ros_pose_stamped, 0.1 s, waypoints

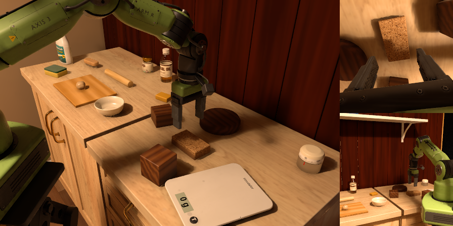R 298 -436 970, 0 0 -100, -71 70 0, 76. Camera -426 -474 1408, 86 11 -50, 12 -99 0
pose: {position: {x: 0.2984, y: -0.4363, z: 0.9696}, orientation: {x: -0.387, y: 0.922, z: -0.001, w: 0.002}}
gripper: {position: 0.0760}

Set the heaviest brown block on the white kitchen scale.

pose: {position: {x: 0.2855, y: -0.4457, z: 0.8959}, orientation: {x: -0.387, y: 0.922, z: 0.000, w: -0.002}}
gripper: {position: 0.0840}
